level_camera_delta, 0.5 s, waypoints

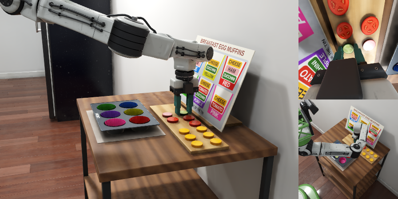R 128 414 1159, 0 100 0, -96 0 -29, 35. Base. Camera 442, 0 31 95, 100 0 0

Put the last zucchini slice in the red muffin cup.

R497483497500500500498 B500500500
